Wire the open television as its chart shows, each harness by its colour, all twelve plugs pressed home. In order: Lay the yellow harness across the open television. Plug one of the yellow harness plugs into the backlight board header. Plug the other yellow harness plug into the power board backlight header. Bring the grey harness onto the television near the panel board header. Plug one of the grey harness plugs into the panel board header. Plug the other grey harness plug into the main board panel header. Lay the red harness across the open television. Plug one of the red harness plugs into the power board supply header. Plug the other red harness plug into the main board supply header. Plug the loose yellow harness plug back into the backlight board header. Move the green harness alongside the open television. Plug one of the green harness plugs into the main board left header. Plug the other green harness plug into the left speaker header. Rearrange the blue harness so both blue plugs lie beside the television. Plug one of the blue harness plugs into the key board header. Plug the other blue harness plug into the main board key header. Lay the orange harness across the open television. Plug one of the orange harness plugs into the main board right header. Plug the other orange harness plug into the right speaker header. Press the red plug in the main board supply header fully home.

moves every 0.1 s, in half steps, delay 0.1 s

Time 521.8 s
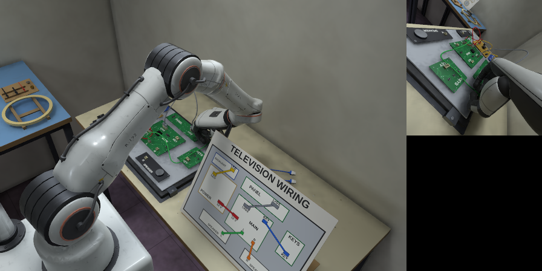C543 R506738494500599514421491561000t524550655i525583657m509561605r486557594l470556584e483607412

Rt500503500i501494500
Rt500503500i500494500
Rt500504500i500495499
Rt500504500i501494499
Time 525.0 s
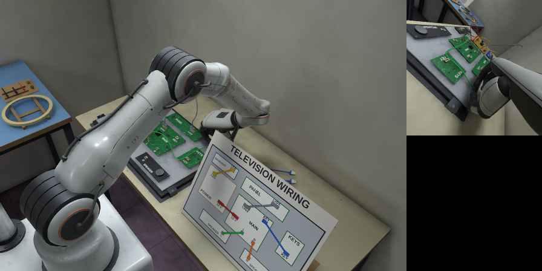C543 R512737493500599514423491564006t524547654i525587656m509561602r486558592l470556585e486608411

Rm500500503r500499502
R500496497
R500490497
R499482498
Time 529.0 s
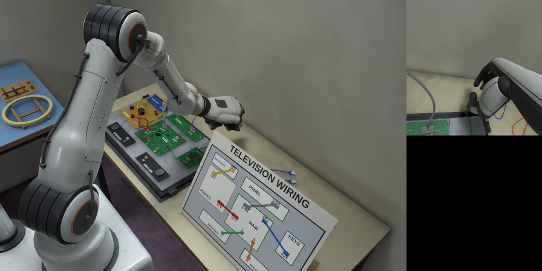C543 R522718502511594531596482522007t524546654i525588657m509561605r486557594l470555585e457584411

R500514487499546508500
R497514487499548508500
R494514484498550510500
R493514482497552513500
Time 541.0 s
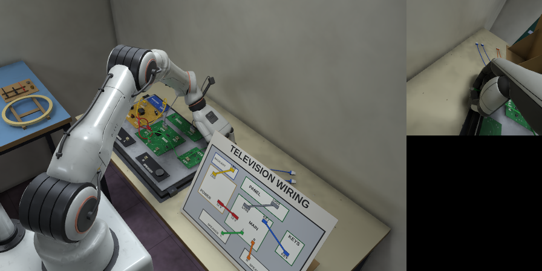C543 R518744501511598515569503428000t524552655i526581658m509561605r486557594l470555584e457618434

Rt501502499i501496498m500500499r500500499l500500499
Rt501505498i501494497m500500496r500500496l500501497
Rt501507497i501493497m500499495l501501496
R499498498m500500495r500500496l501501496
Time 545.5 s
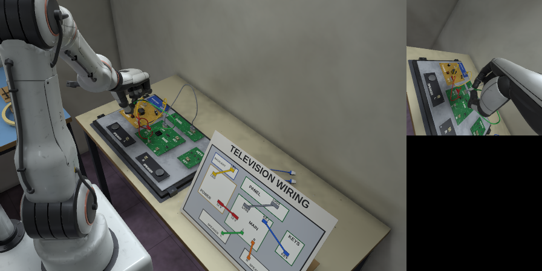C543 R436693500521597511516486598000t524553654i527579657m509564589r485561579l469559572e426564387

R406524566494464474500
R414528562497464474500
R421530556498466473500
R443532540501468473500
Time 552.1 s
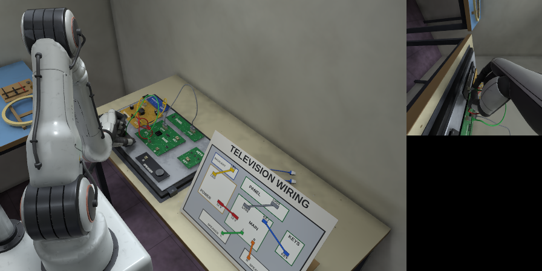C543 R430731502555564554439486578000t524554653i526579656m509564589r485561579l469559572e421590422

hold
hold
R505510496501500502500t503512495i502487493
R505512496503500503500
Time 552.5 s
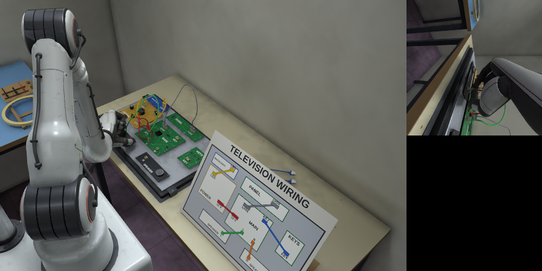C543 R430732502555564554439486578000t523554653i526579656m509564589r485561579l469559572e421590422

R505512496504500502500t504512495
R503512497
R503512497501500502500
hold
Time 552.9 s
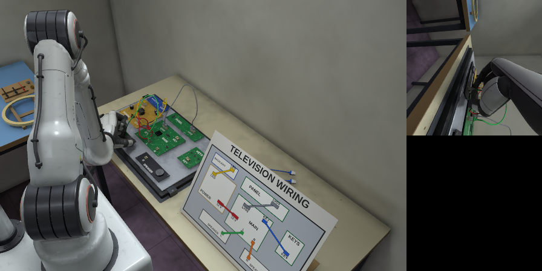C543 R430732502553563556439482578000t523554653i526579656m509564589r485561579l469559572e421592424

hold
hold
hold
hold
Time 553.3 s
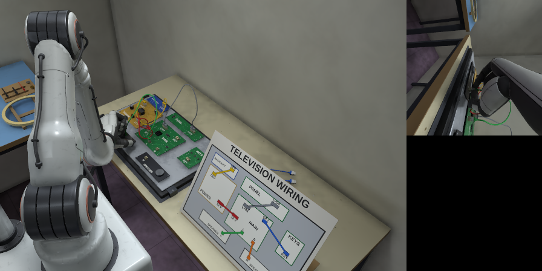C543 R430732502553563556439482577000t523554653i526579656m509564589r485561579l469559572e422592424

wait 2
R504510499
R504512499503500500500
R504514499504500502500
R504516499
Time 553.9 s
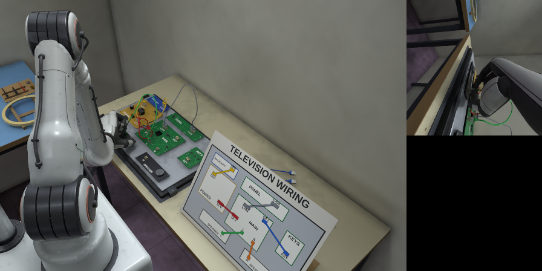C543 R430733502552563557439481577000t523554653i526579655m509564589r485561579l469559572e422593425

R504512499
hold
hold
hold
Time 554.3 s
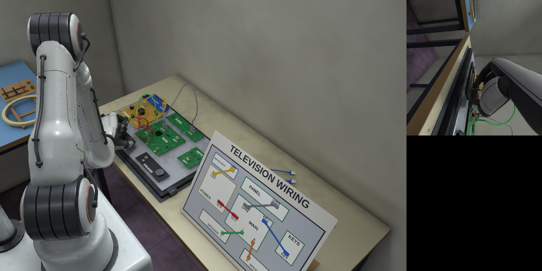C543 R430733502552563558439480577000t523554653i526579655m509564589r485561579l469559572e422593425

hold
hold
R502502499t503512495i502487494
R500496497t503508497i502491496m500499504r500499502l501499502
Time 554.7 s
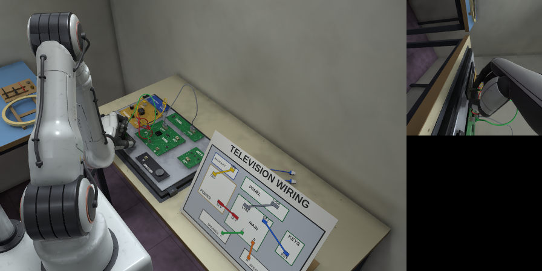C543 R430733502552563557439480577000t523554653i526579655m509564589r485561579l469559572e422593425

Rt502502499i500499499m500497510r500497509l501497507
R500498500t501497501i499504501m500498509r500498508l501498508
Rt501496501i499504501m499499511r500498511l501498509
Ri499504501
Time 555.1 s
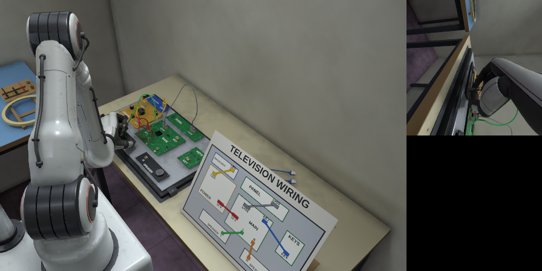C543 R430733502552563557440480577000t524551654i525583657m509561599r486558589l469556581e422593424

Ri500501500m500501506r500499504l501499504
Rm500501503r500500502
Rr500500501l500500501
hold
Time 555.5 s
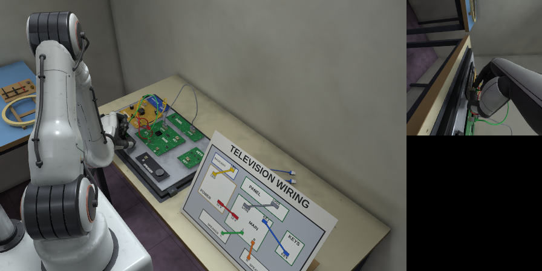C543 R430733502552563557439480577003t524549654i525585657m509562605r486557594l470555585e422593424

Rt500501500
R500494497499500493500
R502488499499500483500
R500484500498500478500
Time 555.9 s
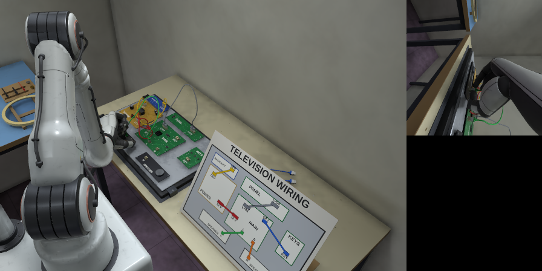C543 R430732502556560557438484577002t524550654i525585657m509562605r486557594l470555585e420592424

R498484501498500478500
R500484500496502477500
R500486500496502480500
R499488498498500486500
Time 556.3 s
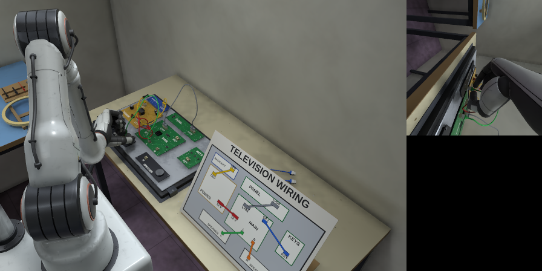C543 R430728502566551555437497578002t524550654i525585657m509562605r486557594l470555585e416590422

hold
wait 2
R502500499
hold
R503500500
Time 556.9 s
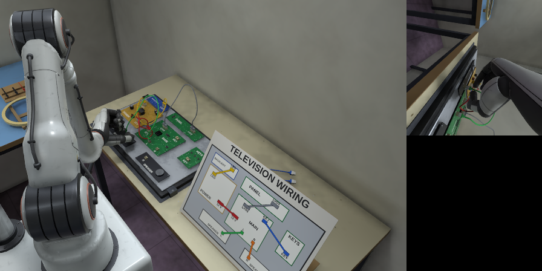C543 R430727502567550555437499578002t524550654i525585657m509562605r486557594l470555585e415590421

hold
R502500499
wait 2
R499498496t500501500i500498500
R499498493t500504500i501495500
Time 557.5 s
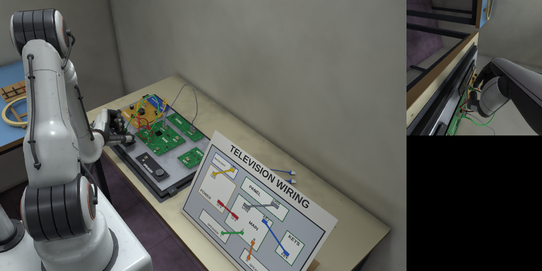C543 R430728502567550555437498578002t524550654i525584657m509562605r486557594l470555585e415590421

Ri501495500
Rt500504500i501494499
Rt500503500i500495499
Rt500503500i500495500
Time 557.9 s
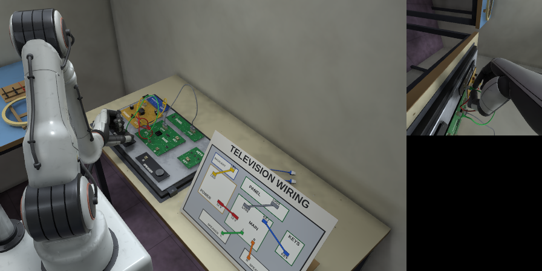C543 R430728502567550555437498578000t525554654i527578657m509562605r486557594l470555585e415590421

Rt500503500i500495500
Rt500504500i501495499
Rt500505499i500499499
Rt501505497i501494497r500500499l501500499
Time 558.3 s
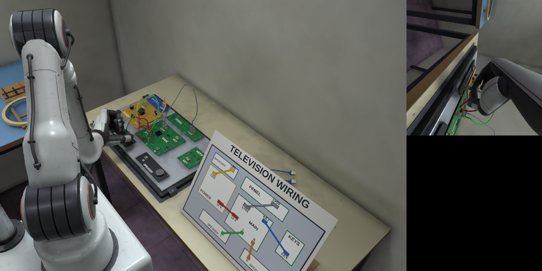C543 R430728502567550555437498578000t524556656i527576658m509562605r486557594l470555585e415590421

Rt502512493i503486492m500500496r500500496l501501497
Rt503520488i504479487l501500496
Ri503480487m500500495r500500496l501501496
Rt503519489m500500495r500500496l501501496
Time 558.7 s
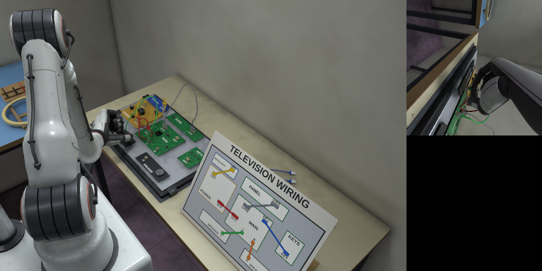C543 R430727502567550555437498578000t524559654i528573656m509562602r486557590l470556581e415590421

Rt504520489i504480487r500500496
Ri504480487m500500496r500501496l500501497
R502500499m500500496r500501496l500500497
R503502497501500502500m500500496r500501496l500501497
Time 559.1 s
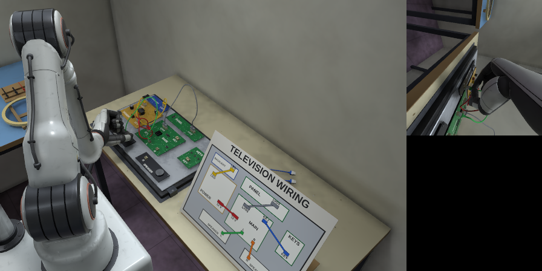C543 R430728502567550555437498578000t523559654i527574656m509562596r486558585l470557577e415590421

R505506496m500500496r500501496l500501497
R505508496503500503500m500500496l500501497
R505510496m500501497r499502498l500501498
R505512496501500502500m500502498r499502498
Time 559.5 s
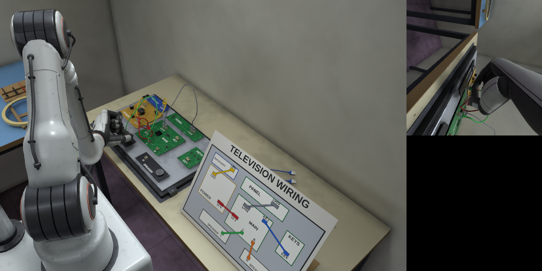C543 R430728502566550556437496577000t523559653i527574656m509562591r486558581l469559573e416591422

R505512496m500502498l500501499
Rm500501499r500502499
hold
hold
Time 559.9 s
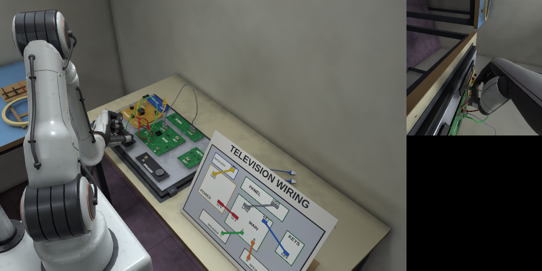C543 R430728502565550557437495577000t523559653i527574656m509564589r486561580l469560572e416591422

R505512496502502499500
R504512499503502500500
R503512500501500502500
hold
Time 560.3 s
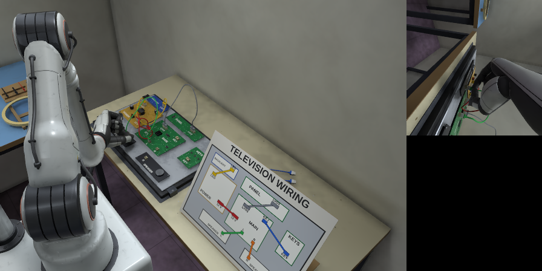C543 R430729502565550557437493578000t523559653i527574656m509564589r486561580l469560572e416593423

R505512496
hold
hold
R503506497t504519489i504481487
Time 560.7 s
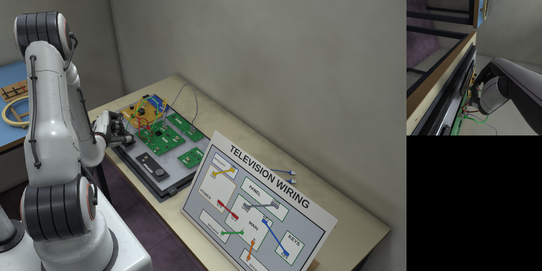C543 R431729502565550557437493577000t523559653i527574656m509564589r486561580l469560572e416593423

R502500499500500500500t503512493i502488492m500500503r500499502l501499502
R502498499t502499499i500502498m500498509r500497509l501497507
Rt500489501i497512500m500499511r500497507l502495509
R499500496t500487502i495513501m500500509r500498510l501497509
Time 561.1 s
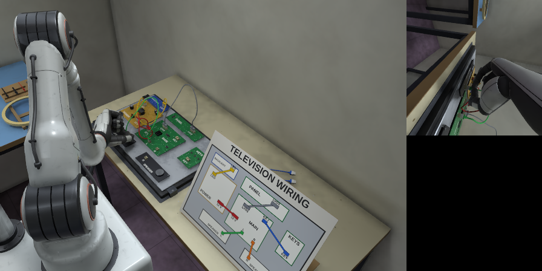C543 R431728502565550557437493578000t524558653i528576656m509563595r486559585l469557577e416592423

R495496494t501488502i497511501m500500503r500499507
R489492491t500496501i499504501m500500503r500499504
R484486484i500499500m500500503r500500502l500500501
R478476480t500502500i500498500
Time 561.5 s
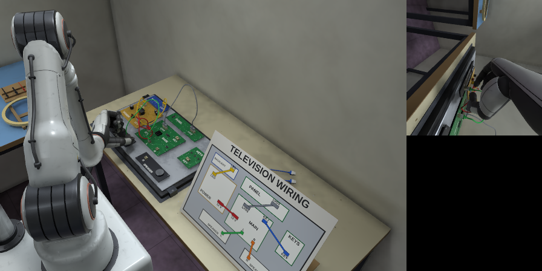C543 R428727500565550557437493577008t524546655i525588657m509563603r486557593l470555584e414591422

R476470478t500501500m500500502
R484478484m500499502
hold
hold
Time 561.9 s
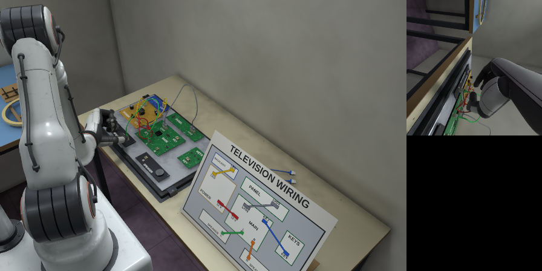C543 R425723497565550557437493577006t524547655i525587657m509562605r486557594l469555584e412587418

hold
R505494496498502504500
R508488494495502509500
R511476491491504518500
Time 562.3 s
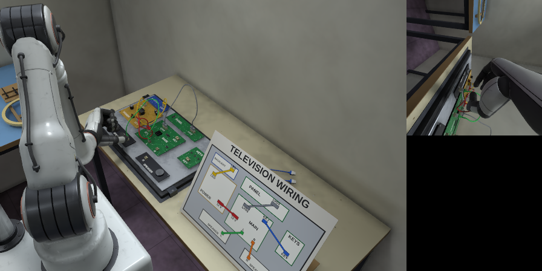C543 R425722497564553556438493578006t524547655i525587657m509562605r486557594l469555584e413585416

R512468487489504525500
R516458479486506530500
R519452473483506535500
R528454468483506535500
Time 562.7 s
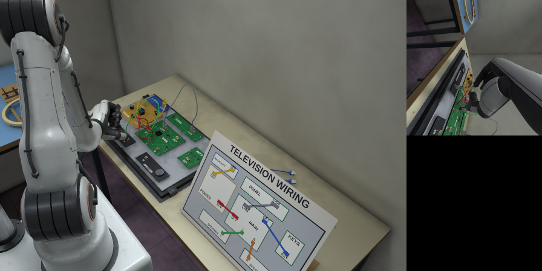C543 R428715493552571547443488581006t524547655i525587657m509562605r486557594l469555584e422572402

R540460464483506533500
R552472462483506530500
R560484463485508526500
R567496462487508522500
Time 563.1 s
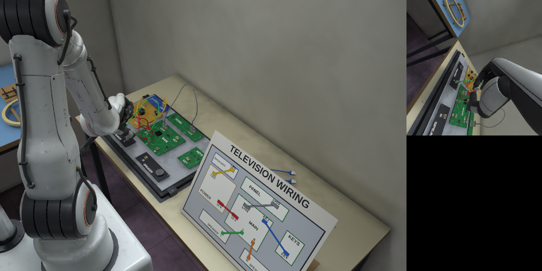C543 R438709484537586535450486585006t524547655i525587657m509562605r486557594l470555584e432564387

R570504462488506520500
R570506465490504519500
R570508468490504516500
R572506476490504516500
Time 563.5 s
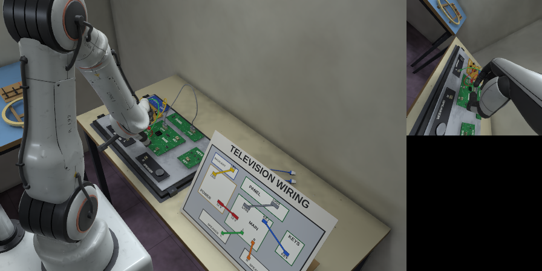C543 R451710477526592528454486588006t524547655i525587657m509562605r486557594l469555584e438563384

R574504485492504515500
R578500497492504512500
R583496509492502512500
R589490525494502508500
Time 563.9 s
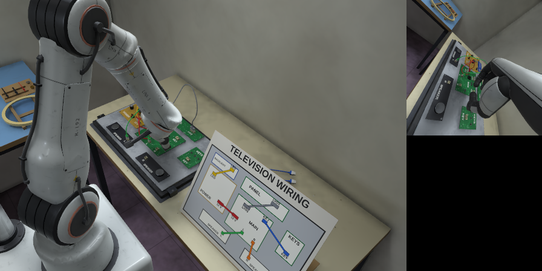C543 R470711475515596521458487590006t524547655i525587657m509562605r486557594l470555584e449566385

R595490535495502507500
R597492541495502507500
R598496543495502507500
R596504542495504507500
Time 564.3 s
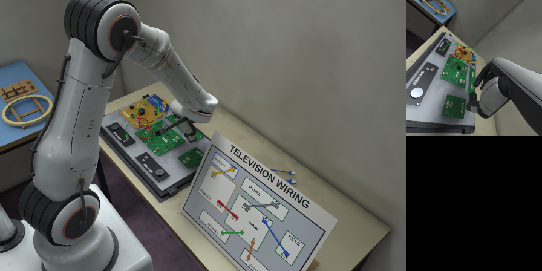C543 R492710484510598517460488591006t524547655i525587657m509562605r486557594l470555584e461572392

R594514541495504509500
R593524539495504512500
R589532535495504512500
R582536526495504509500
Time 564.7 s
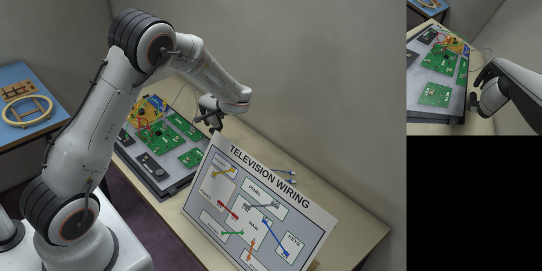C543 R512716492501599511463490592006t524547655i525587657m509562605r486557594l470555584e475586401

R580540514495504509500
R569540495496502508500
R563542476498502504500
R553540461
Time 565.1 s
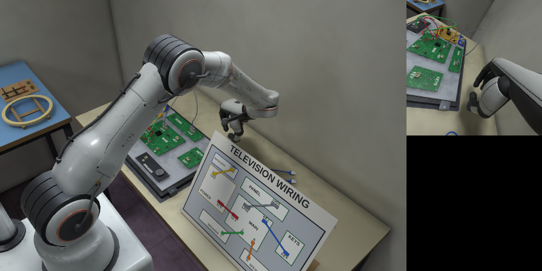C543 R528726491494600507465492593006t524547655i525587657m509562605r486557594l469555584e487601404

R544540453
R533540446
R523538447502500496500
R515532456502500496500
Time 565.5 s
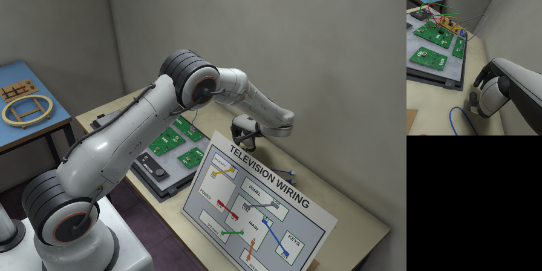C543 R536735480495600508465491593006t524547655i525587657m509562605r486557594l469555584e493605400

R509528467502500496500
R505520481
R499514490
R499506496
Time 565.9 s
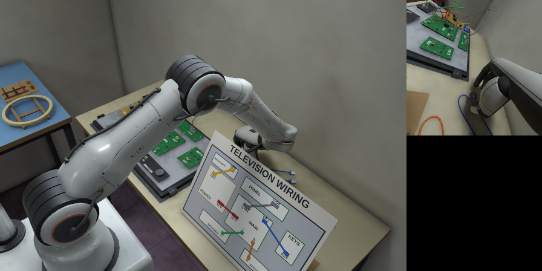C543 R538740476497600509465491593006t524547655i525587657m509562605r486557594l470555584e495607399

hold
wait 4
R497496500
hold
hold
